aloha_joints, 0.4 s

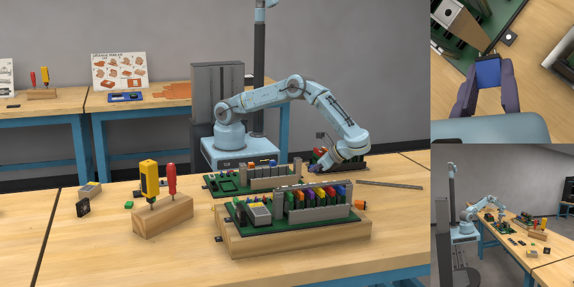R joints -35 61 -15 64 -50 127 -68, 542 203 60, -53 -54 -65, -71 70 0, 27. Torso joints 519. Base. Camera 1901 -507 686, -92 22 -33, 24 97 -2
[-0.612, 1.070, -0.268, 1.123, -0.871, 2.221, -1.188, 0.37, 0.519, 0.000, 0.000, 0.000]

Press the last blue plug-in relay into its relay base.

[-0.616, 0.782, -0.258, 1.379, -0.725, 1.879, -1.100, 0.00, 0.520, 0.000, 0.000, 0.000]
